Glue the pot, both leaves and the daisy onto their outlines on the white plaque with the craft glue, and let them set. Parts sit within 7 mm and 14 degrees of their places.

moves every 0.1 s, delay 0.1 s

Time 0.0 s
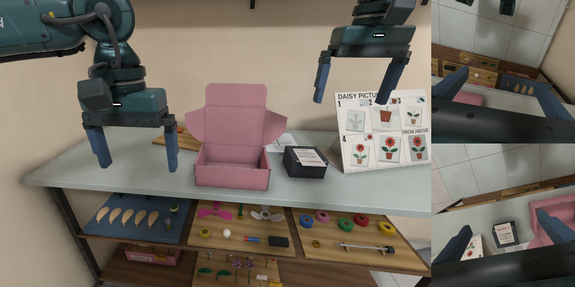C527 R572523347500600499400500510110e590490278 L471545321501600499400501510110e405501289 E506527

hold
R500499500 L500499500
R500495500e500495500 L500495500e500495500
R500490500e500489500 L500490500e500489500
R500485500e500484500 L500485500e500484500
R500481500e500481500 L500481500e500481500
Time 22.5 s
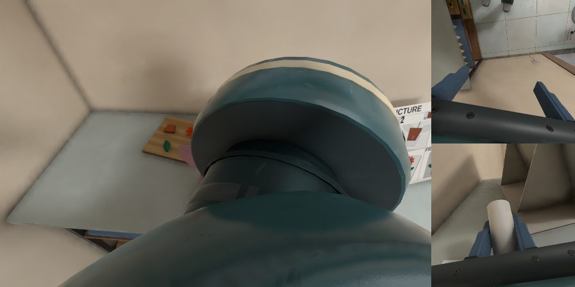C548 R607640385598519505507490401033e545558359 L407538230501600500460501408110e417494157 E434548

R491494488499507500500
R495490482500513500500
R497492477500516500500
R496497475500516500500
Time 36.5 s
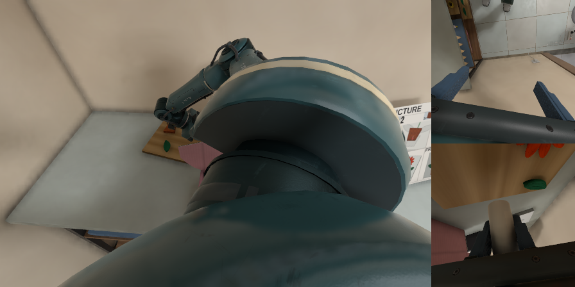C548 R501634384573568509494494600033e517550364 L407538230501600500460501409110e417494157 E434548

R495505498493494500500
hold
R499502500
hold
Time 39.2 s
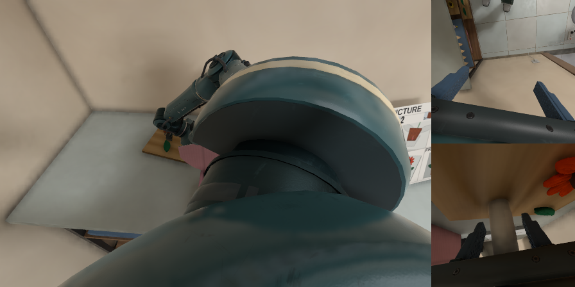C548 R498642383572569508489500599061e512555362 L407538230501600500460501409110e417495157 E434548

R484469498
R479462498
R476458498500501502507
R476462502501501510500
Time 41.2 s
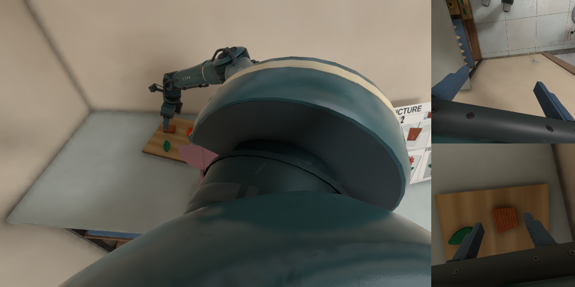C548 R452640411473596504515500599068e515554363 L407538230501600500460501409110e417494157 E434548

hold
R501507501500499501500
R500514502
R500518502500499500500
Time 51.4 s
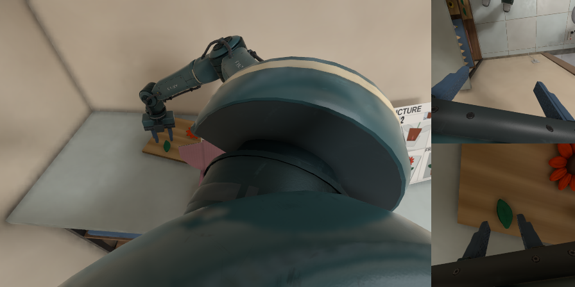C548 R452642386500600500598500520046e513549364 L407538230501600500460501409110e417495157 E434548

R501518501500499500500
R501518501500499500495
R500515500
R500510500
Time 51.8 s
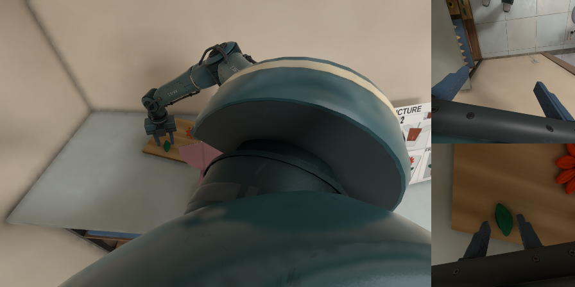C548 R453649386500600500598500521041e510553363 L407538230501600500460501409110e417495157 E434548

R500505500
hold
hold
R500500500500500500477
hold
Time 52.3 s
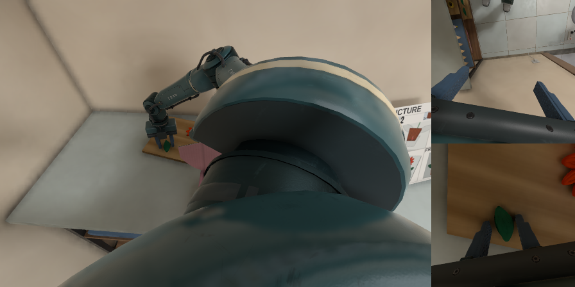C548 R452651386500600500598500520041e510553362 L407538230501600500460501409110e417495157 E434548

hold
hold
hold
hold
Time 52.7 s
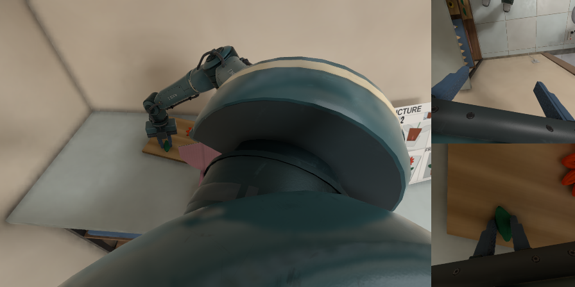C548 R453651386500600500598500520024e510553362 L407538230501600500460501409110e417495157 E434548

R500500500500500500494
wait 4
R500492500
R501484500
R505479503500502500500
R512478507500505500500
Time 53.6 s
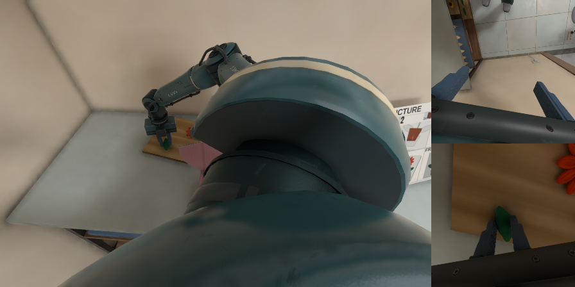C548 R453645386500600500598500519024e513550363 L407538230501600500460501409110e417495157 E434548

R527476516500512500500
R541475524500518500500
R551478526499521500500
R555481524499522500500
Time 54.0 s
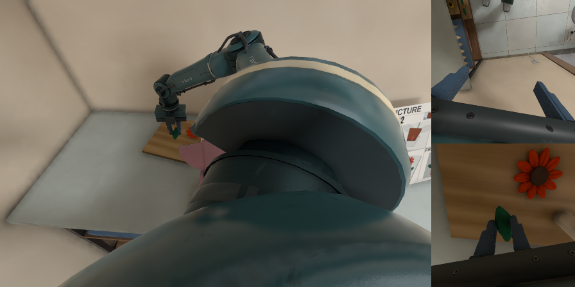C548 R469635395500600500600501497024e527544365 L407538230501600500460501409110e417495157 E434548

R558485519500522499500
R561488513500523499500
R563492506500523500500
R564494501499522500500
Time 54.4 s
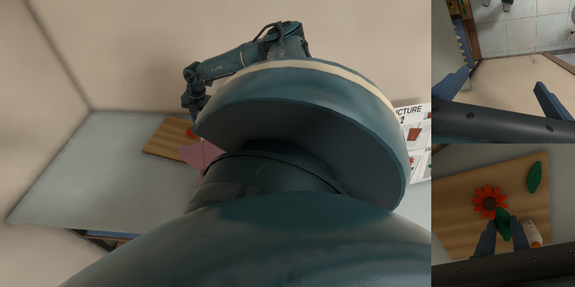C548 R494630401500600500593500464024e547539362 L407538230501600500460501409110e417495157 E434548

R563497497499520500500e544490481
R563500494500519500500e543492479
R564502491500519500500e541492477
R563503490500518500500e536490476
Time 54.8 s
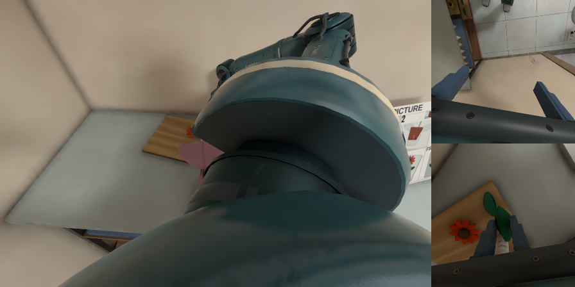C548 R521628399500600500579500439024e566534353 L407537230501600500460501408110e417494157 E434548

R562506488499516500500e531490476
R563508487499515499500e529493475
R563509486500514499500e526493475
R562510485500514500500e524496475
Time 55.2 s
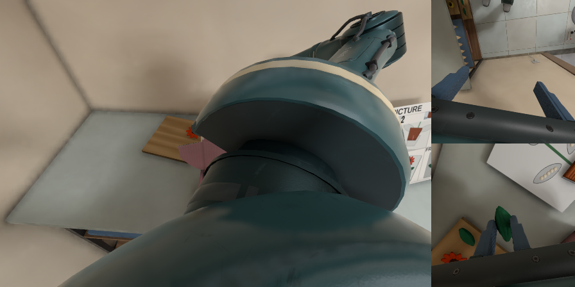C548 R547632393500600500563500422024e578531343 L407538230501600500460501408110e417494157 E434548

R562511484500513500500e521496476
R561511484500513500500e519500477
R561513484500513499500e517503477
R558514485500512499500e515509479
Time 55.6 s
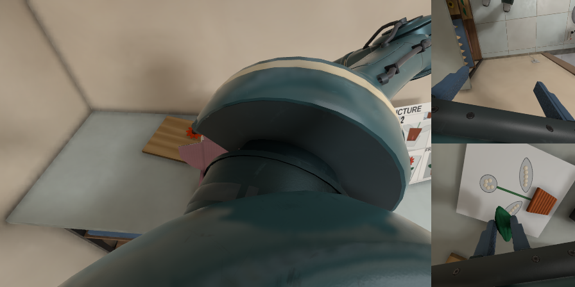C548 R573637387500600500547500412024e586532333 L407538230501600500460501409110e417494157 E434548

R544513489500509500500e510509485
R528510493500506500500
R513507497
R506504498500501499500
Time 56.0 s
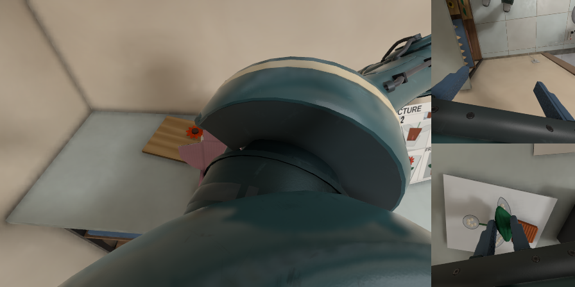C548 R586642383500600500538500407024e589535329 L407538230501600500460501409110e417494157 E434548

R501502500
R500501500
hold
hold
R500507500
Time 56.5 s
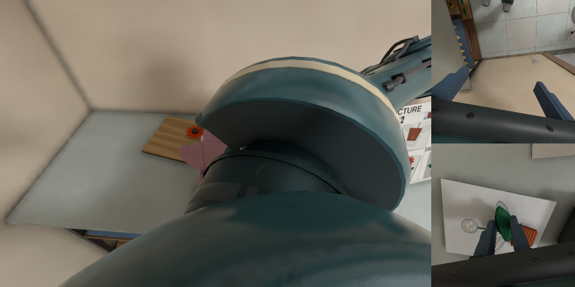C548 R587642383500600500538500407024e589536329 L407538230501600500460501409110e417494157 E434548

R499514501500500501500
R499517501
R499516501
R500512500
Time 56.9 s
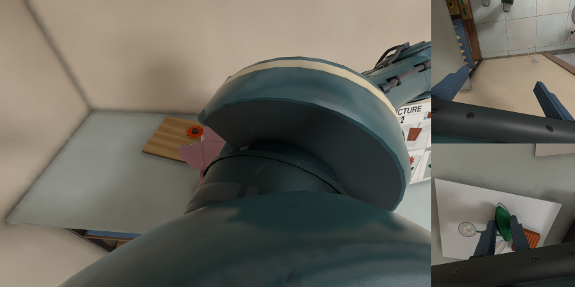C548 R586648383499600500538500407024e588540331 L407538230501600500460501409110e417494157 E434548

R500507500
R500504500
hold
hold
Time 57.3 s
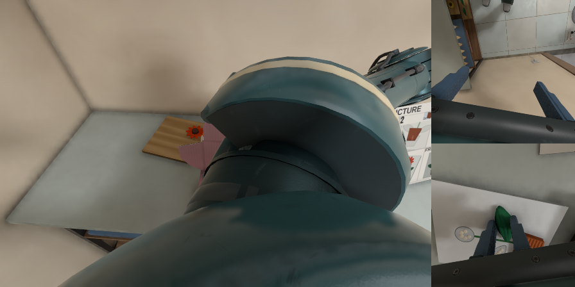C548 R586650384499600500538500407024e587542332 L407538230501600500460501409110e417495157 E434548

R500503500500500500510
R500503500500500500509
hold
hold
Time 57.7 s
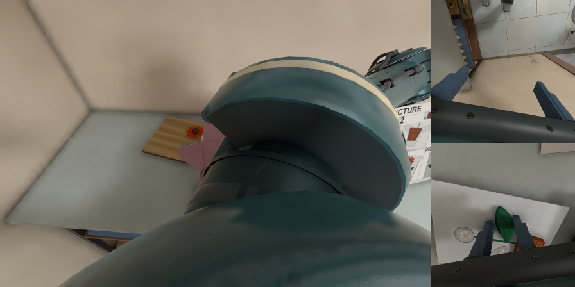C548 R586651383500600500538500407033e587542331 L407538230501600500460501408110e417495157 E434548

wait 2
R500497500
R500492500
R498484500
R491480501500498500500e503486497
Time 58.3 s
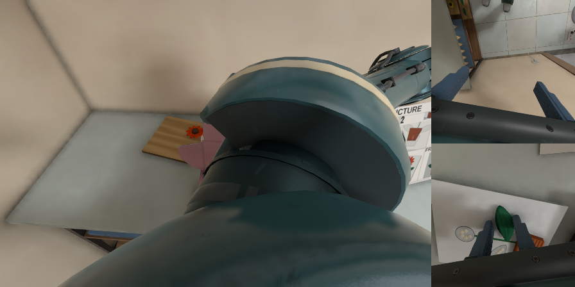C548 R586648383500600500538500407033e588539331 L407538230501600500460501409110e417494157 E434548

R475483506500495500500e498488505
R457490512500491500513e490491515 Le501499500
R443495516500488500500e483496523
R438498517500487500500
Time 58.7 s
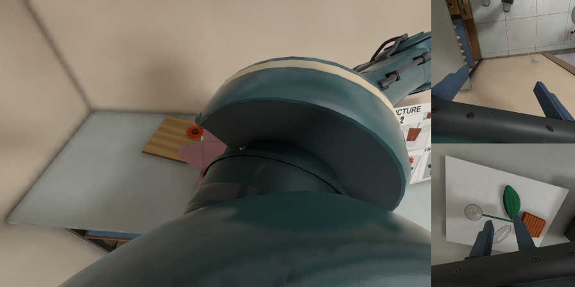C548 R573642387500600500546500411037e584535336 L407538230501600500460501408110e417494157 E434548

R439498516500488500500
R443498515500488500500
R457499512500491500500e483505518
R471499509500494501500
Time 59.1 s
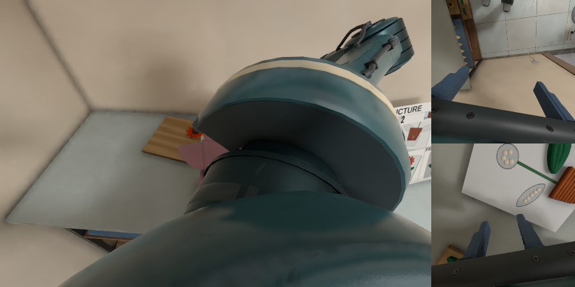C548 R549641393500600500561500421046e575535346 L407538230501600500460501408110e417494157 E434548

R476498508500495501500
R472498509500493500500
R469498510500493500500
R469498511500493500500
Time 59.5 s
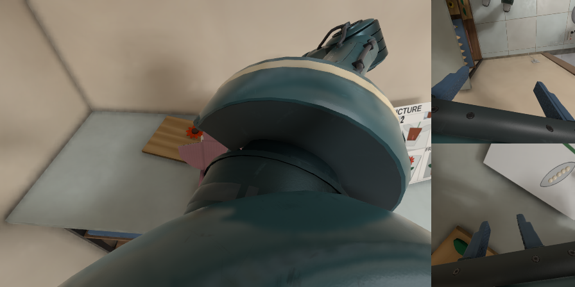C548 R537641397500600500568500427046e568537351 L407538230501600500460501409110e417494157 E434548

R473498510500494500500
R476498508500494500500
R481498506500495500500
R485498505500497500500
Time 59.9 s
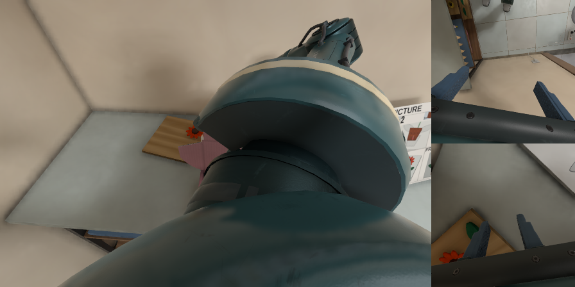C548 R526640401500600499574500433046e562538355 L407538230501600500460501409110e417494157 E434548

R491499503500498500500
R495500502
R496500502
R496500502501499500500
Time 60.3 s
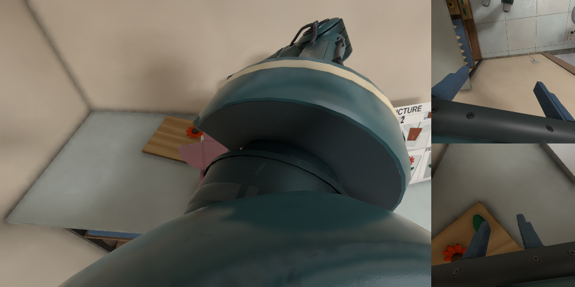C548 R523640402500600499576500435046e559538356 L407538230501600500460501408110e417494157 E434548

R496499502
R497499501500499500500
R497500501
R497500501500499501500
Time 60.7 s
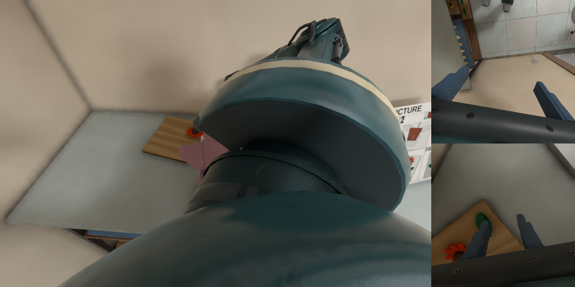C548 R521639403500600500577500436046e558538357 L407538230501600500460501408110e417494157 E434548

R497500501
R498500501500499500500
R497500501
R497500501
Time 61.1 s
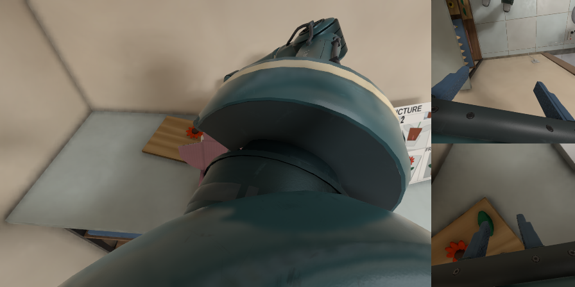C548 R520639403500600500578500437046e558538357 L407538230501600500460501409110e417494157 E434548

R497500501
R498500501500499500500
R498499501
R497499501
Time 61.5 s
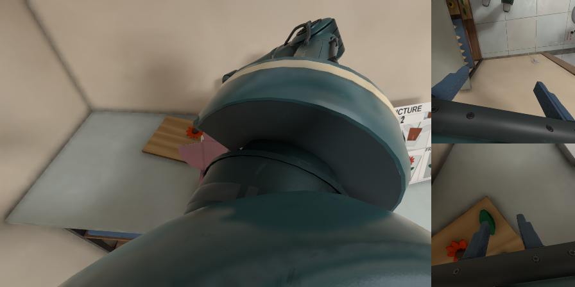C548 R519639403500600500578500438046e557538358 L407538230501600500460501409110e417494157 E434548

R497500501
R498500501500499500500
R499500501
R498500501
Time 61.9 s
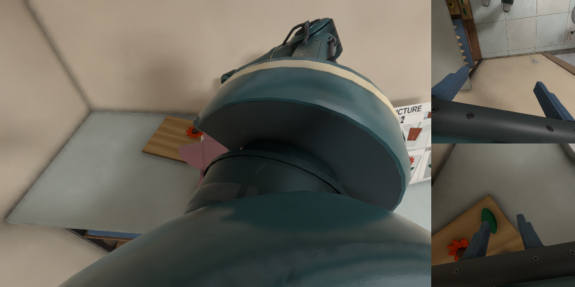C548 R518639404500600500579500439046e556538358 L407538230501600500460501409110e417494157 E434548

R497500501
R497500501500499500500
hold
R498500501
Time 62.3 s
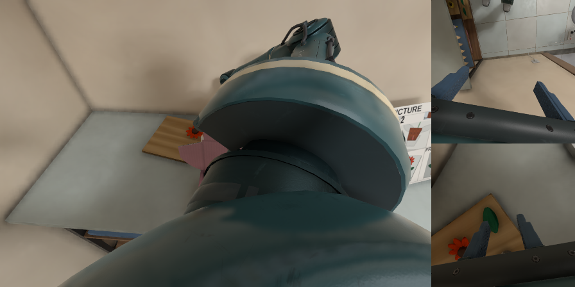C548 R517639404500600500579500439046e555539358 L407538230501600500460501409110e417494157 E434548

R498500501
R498500500
R498500500500499500500
R498500501
